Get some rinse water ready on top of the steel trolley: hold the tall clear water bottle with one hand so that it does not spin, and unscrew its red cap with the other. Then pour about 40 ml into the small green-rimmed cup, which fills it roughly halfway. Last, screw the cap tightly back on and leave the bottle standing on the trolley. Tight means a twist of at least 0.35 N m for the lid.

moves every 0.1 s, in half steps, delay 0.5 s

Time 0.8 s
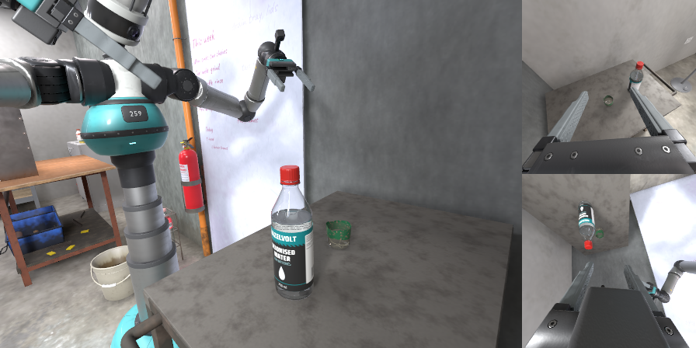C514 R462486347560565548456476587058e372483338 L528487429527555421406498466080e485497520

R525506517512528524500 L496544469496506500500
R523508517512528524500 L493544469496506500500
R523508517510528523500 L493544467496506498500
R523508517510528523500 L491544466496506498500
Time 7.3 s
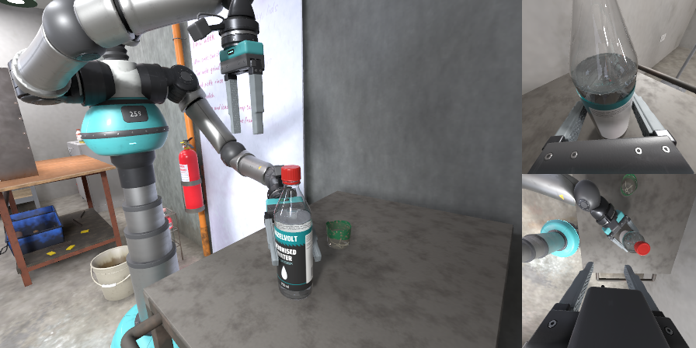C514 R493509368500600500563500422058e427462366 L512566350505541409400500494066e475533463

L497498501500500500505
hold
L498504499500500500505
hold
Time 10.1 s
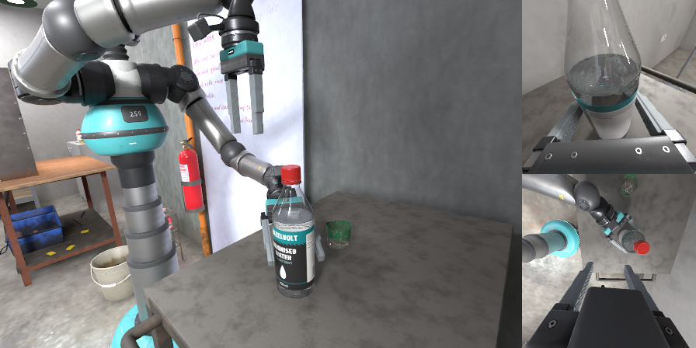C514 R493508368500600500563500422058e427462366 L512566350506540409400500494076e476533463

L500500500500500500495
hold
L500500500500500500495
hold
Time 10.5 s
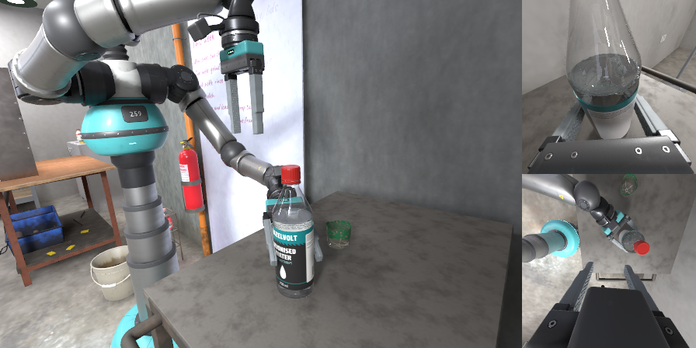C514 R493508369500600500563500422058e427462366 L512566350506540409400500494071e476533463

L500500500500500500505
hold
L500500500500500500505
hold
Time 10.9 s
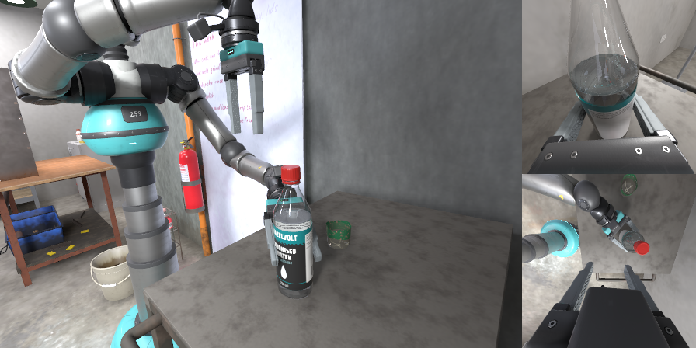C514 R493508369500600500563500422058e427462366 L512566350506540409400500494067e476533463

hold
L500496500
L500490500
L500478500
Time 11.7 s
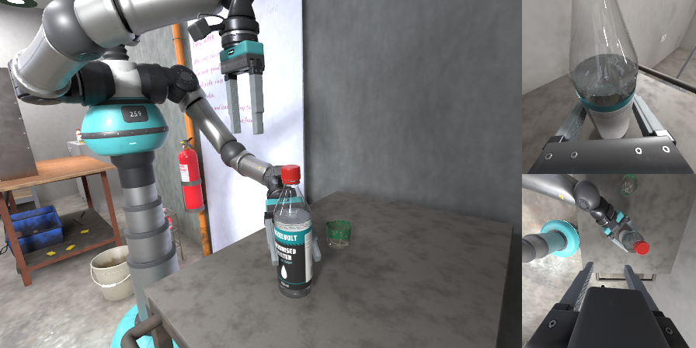C514 R493509368500600500563500422058e427462366 L512566350506540409400500494065e476533463

Le497502496
hold
hold
L483498511
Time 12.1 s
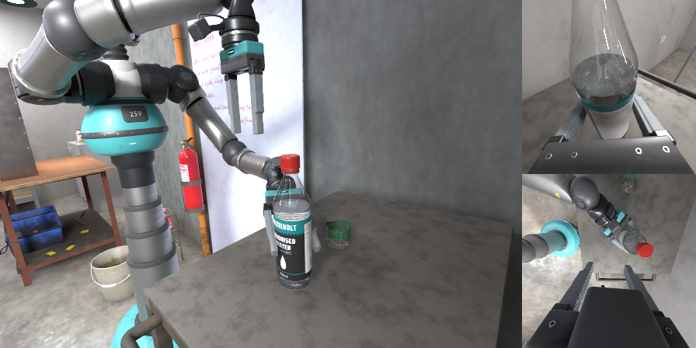C514 R493509368500600500563500422058e427462366 L512560350506541409400500494065e477532464

L464498522
L443500536
L435500543
L438512540
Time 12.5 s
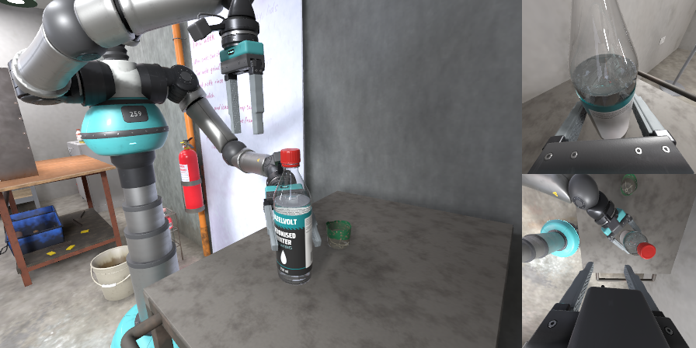C514 R493509368500600500563500422058e427462366 L512558350506541409400500494065e477533464

R500504500 L450520530
R500518500 L466526518500502500500
R499534502 L481524510
R500540500 L493518505
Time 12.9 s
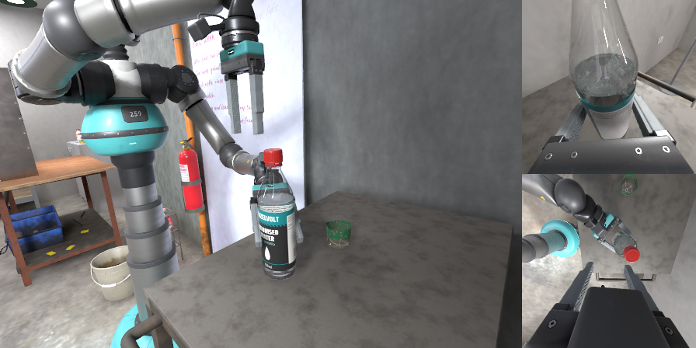C514 R493509368500600500563500422058e427462366 L503559356506541409400500494065e473535471

R500538500 L496510503
R498528499
R498516499 L500500500
R500506500
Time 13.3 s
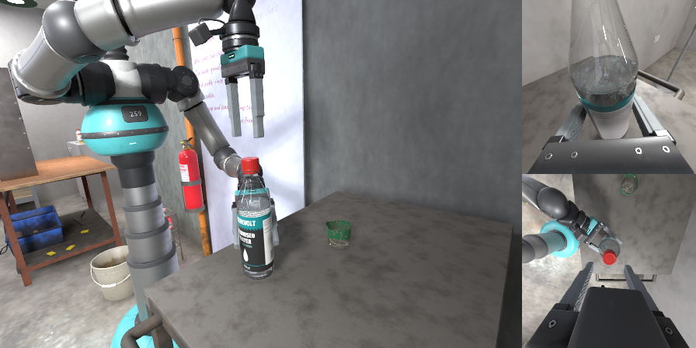C514 R493511369500600500563500422058e427462365 L494564361505540409400500494065e466539479

hold
L499500502
hold
R499502502500500500497
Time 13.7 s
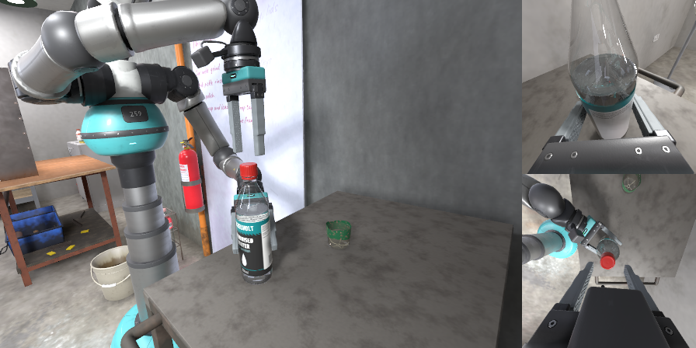C514 R493518368500600500563500422058e426467364 L493566362505540409400500494065e465539480

R498514504500500500497
R498528504500500500497
R497534501
R500534500500500500496
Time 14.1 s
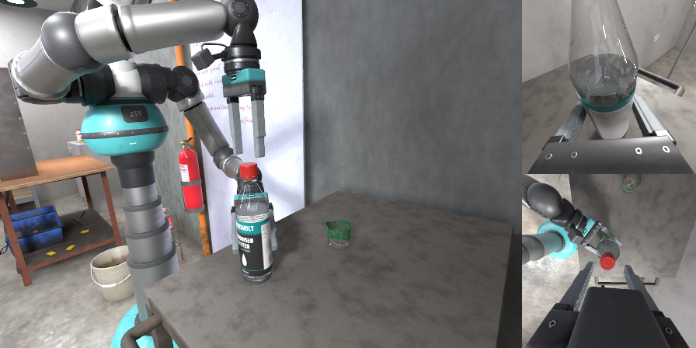C514 R493519368500600500563500422058e426467364 L493566362505540409400500494065e466539480

R500526500
R499516502
hold
R500502500
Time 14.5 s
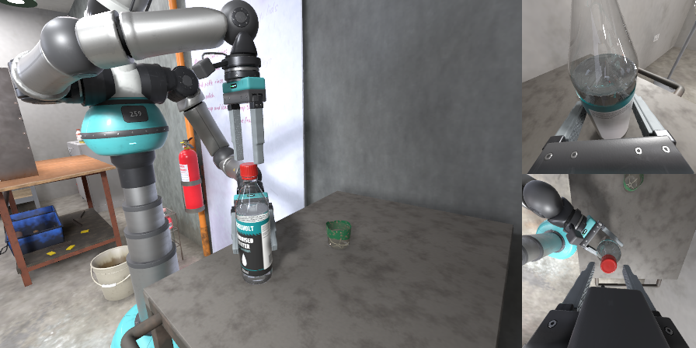C514 R492523369500600500563500422052e426469363 L493566362505540409400500494065e465539480

hold
R500500500500500500460
R499500502500500500460
R499500502500500500460
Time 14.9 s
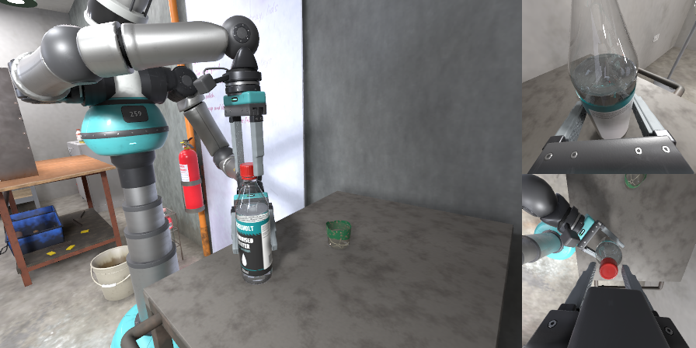C514 R492528369500600500563500422048e425472363 L493566362505540409400500494065e465539480

R500500500500500500464
hold
hold
R500500500500494500500
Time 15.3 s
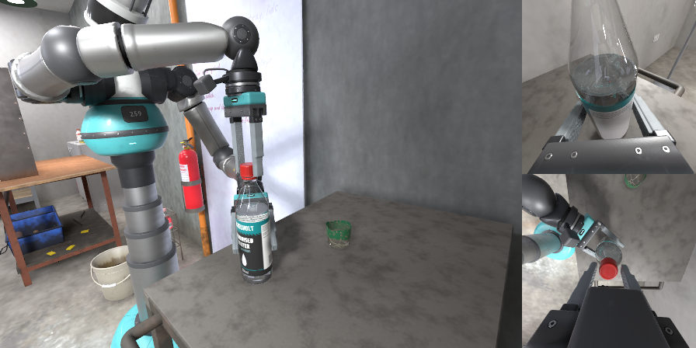C514 R492528369500600500563500422040e425472363 L493566362505540409400500494066e465539480

R500500500500482500500
R500500500500456500500
R500498500500422500500
R500498500500400500500
R500498500500394500500
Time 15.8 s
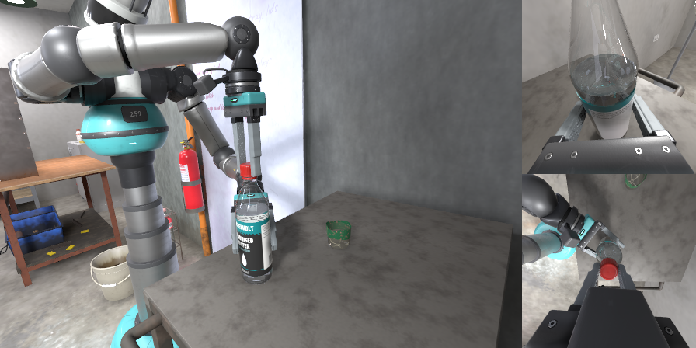C514 R492528369500600500563500422033e425472363 L493566362505540409400500494066e465539480

R500498500500394500500
R500498500500396500500
R500498500500396500500
R500498500500398500500
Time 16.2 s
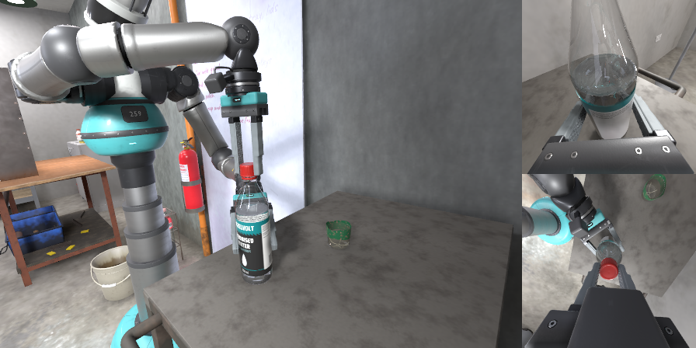C514 R492528369500600500584500445033e425472363 L493566362507540409400500492066e464540479

R500498500500396500500
R500498500499398502500
R500498500499396502500
R500498500499396502500
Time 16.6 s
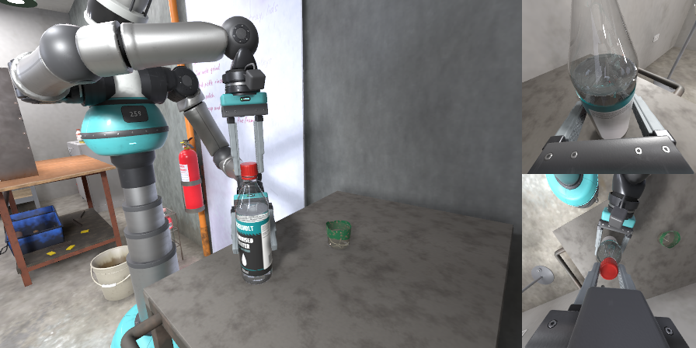C514 R492528369500600500595500530033e425472363 L493566362505540409400500494065e465539480

R498498499499398502500
R499498497499398502500
R499498497499396502500
R500498500499396502500
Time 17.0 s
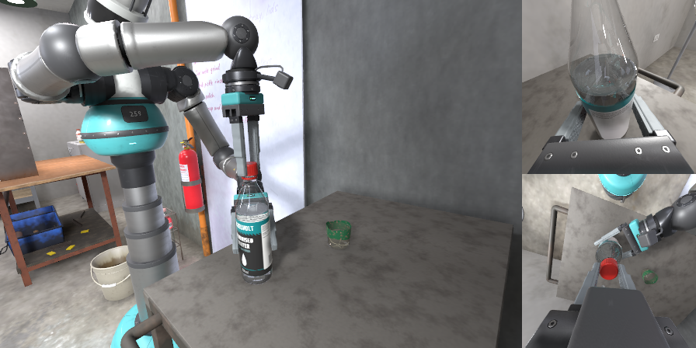C514 R492528369500600500547500588033e425471363 L493566362505540409400500494065e465539480

R500498500499396502500
R498498499499396502500
R498498499499398502500
R498498499497398501500
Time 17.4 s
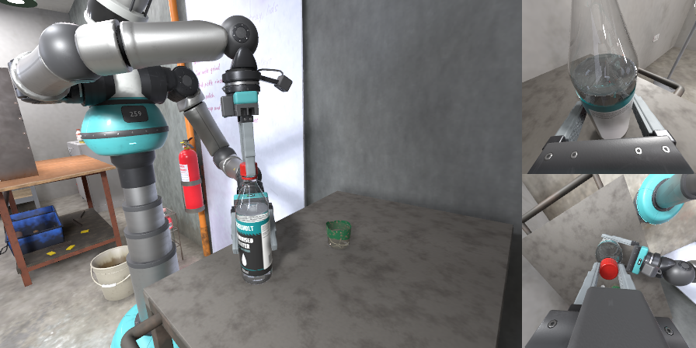C514 R492528369500600500471500596033e425471363 L493566362505541409400500494065e465539480

R501498498497398501500
R501498498499396502500
R501498498499394502500
R500498500498396499500
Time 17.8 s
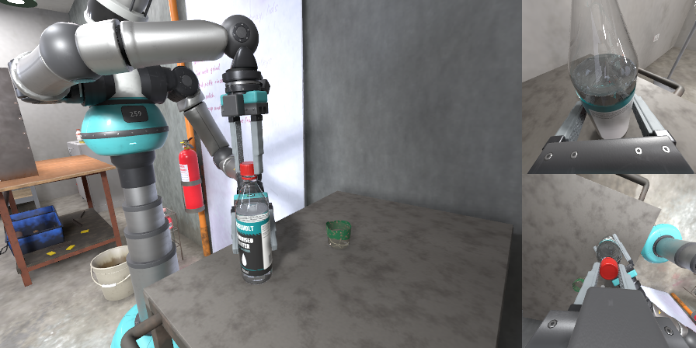C514 R492528369500600501412500548033e425471363 L493566362505540409400500494065e465539480

R498498499498396499500
R501498498498396499500
R501494498500420500500
R500488500500462500500
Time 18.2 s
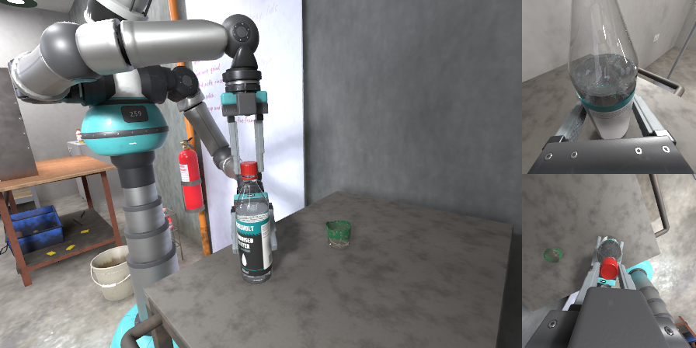C514 R492527369500600501404500473033e425471363 L493566362505541409400500494065e465539480

R499486502
hold
hold
hold
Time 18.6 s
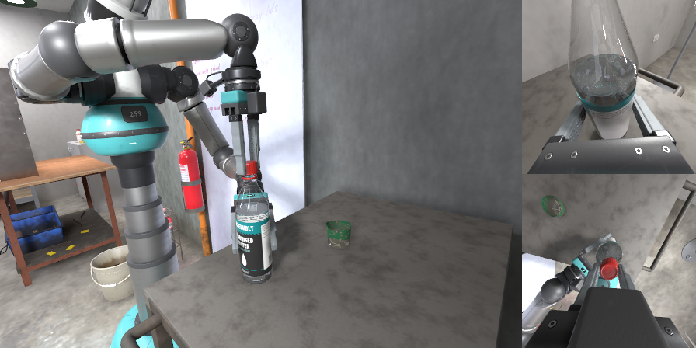C514 R492527369500600500449500414033e425471363 L493566362505541409400500494066e465539480

R500474500
R499450502501500498500
R501444507501500485500
R499452511506500471500 L502498501502500501500
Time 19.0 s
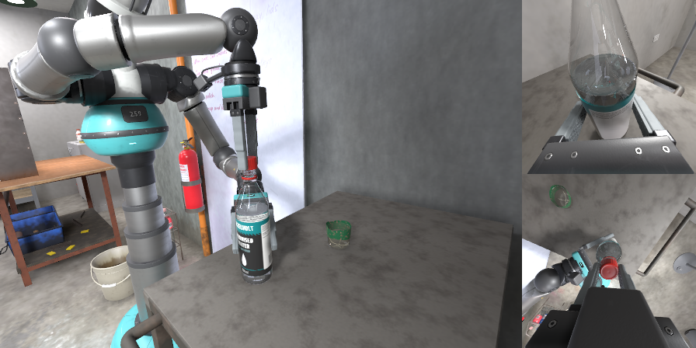C514 R492525369500600500458500409033e425469363 L493566362505540409400500494065e465539480

R496464512507500465500 L503494506506500501500
R497480514507500465500 L509488514511500501500
R495492518507500465500 L517484523515498501500
R493498517509500466500 L524480531521498504500
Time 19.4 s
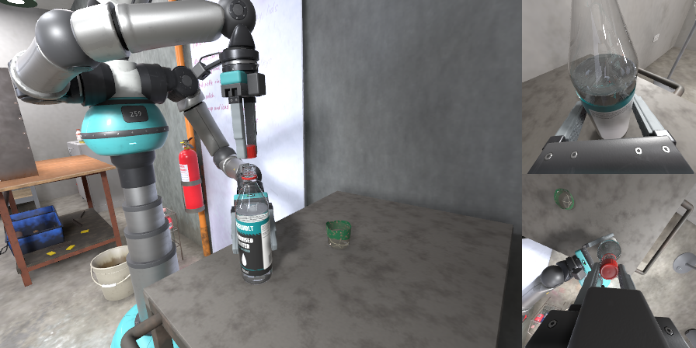C514 R492518370502600500458501409033e425467363 L493566362505540409400500494065e465539480

R493504517509498466500 L532482546527498505500
R494510520507498465500 L543484561532498503500
R491516522507500465500 L550488573535498502500
R489520521507500465500 L552490577535498502500
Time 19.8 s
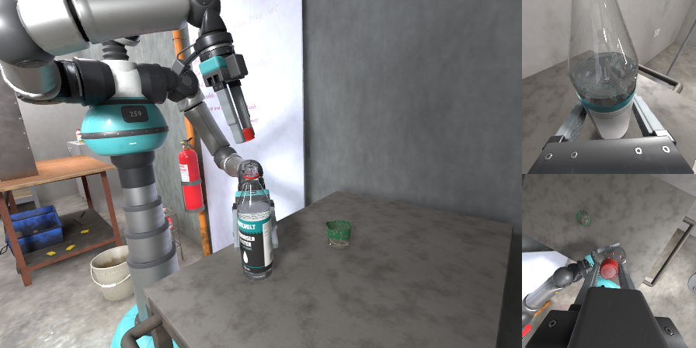C514 R492511372528596504460516410033e413466352 L494565364505546411400499494065e466539480

R489524521507500465500 L557494582536496505500
R489528521507498465500 L557496584536496505500
R487528520505498469500 L560498588537496503500e538462513
R488524519505500473500 L558502587537498503500
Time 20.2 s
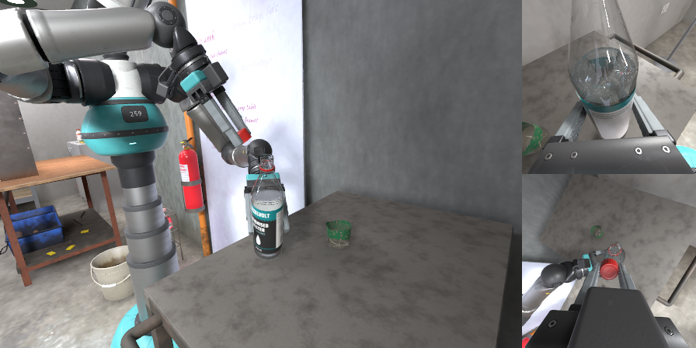C514 R491512375549587509465529411033e400473344 L501563374505562422400498492065e473535483

R491518513505500482500 L558506587537498503500
R496514507504500488500 L558508587535498502500
R498506504501500494500 L555510585536498501500
L554512582538498502500
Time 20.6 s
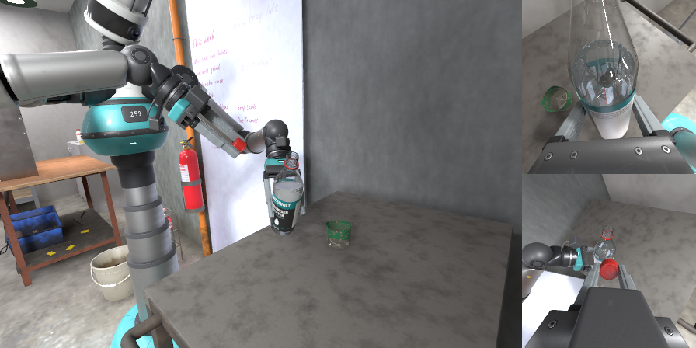C514 R488518380572568513476542413033e387484341 L514562394504583444401497489065e483526487

L548514572535498502500
L538516561529498501500
L528514546524498501500
L520514535521500502500
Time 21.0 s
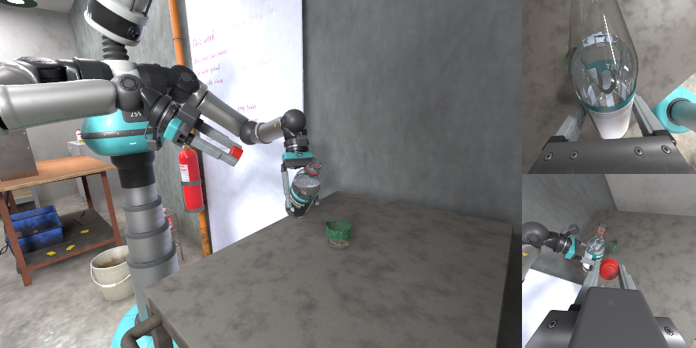C514 R487522383580558515482548414033e380493341 L527564413502595468401498486066e490518489

L512512520517500502500
L506510510512500499500
L503502504505500498500
hold
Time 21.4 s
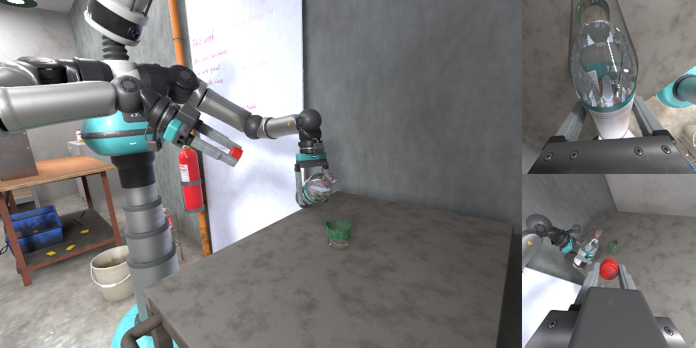C514 R486522383580558515482547414033e380493341 L536568428501600492401499484065e495513487

hold
hold
hold
hold
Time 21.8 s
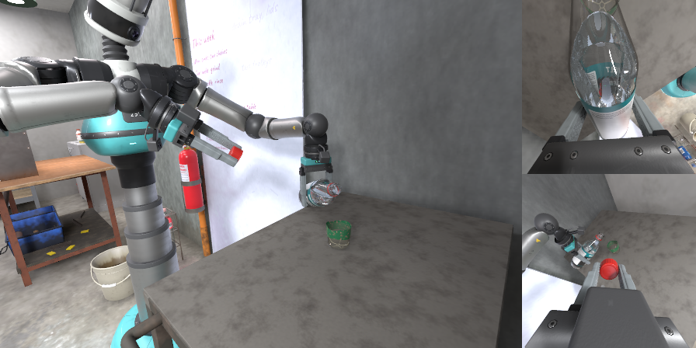C514 R487522383580558515482547414033e380493341 L539571432500600503401500484065e496512483

hold
hold
L499496502502500501500
hold
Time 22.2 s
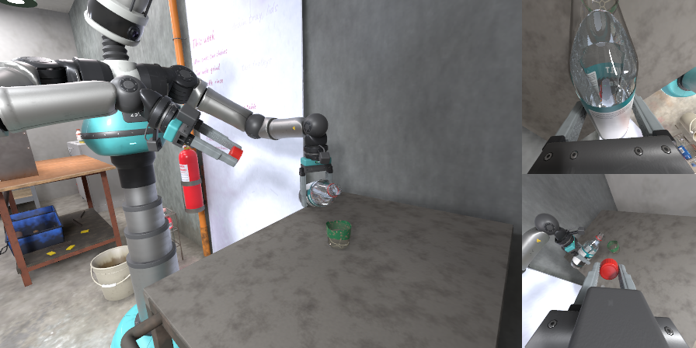C514 R487522383580558515482547414033e380493341 L539571432500600503401500484065e496512483

hold
hold
hold
hold
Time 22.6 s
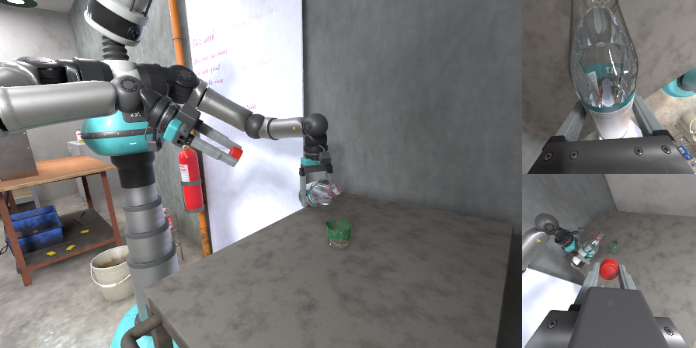C514 R487522383580558515482547414033e380493341 L539571432500600503401500484065e496512483

hold
hold
hold
hold
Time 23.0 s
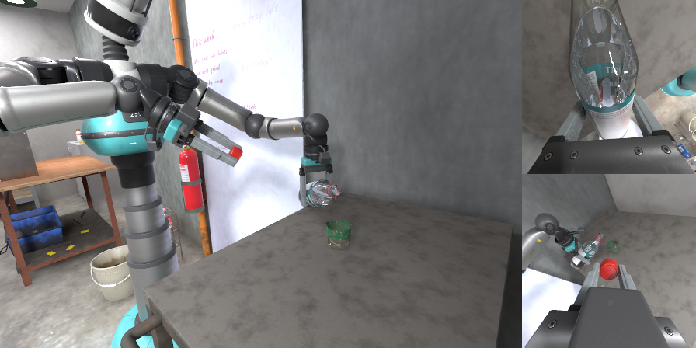C514 R486522383580558515482547414033e380493341 L539571432499600504401500484065e496512482

hold
hold
hold
hold
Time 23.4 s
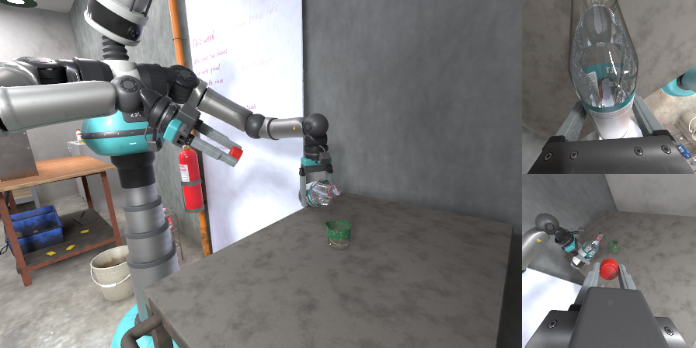C514 R487522383580558515482547414033e380493341 L539571432499600504401500484065e496512482

hold
hold
hold
hold
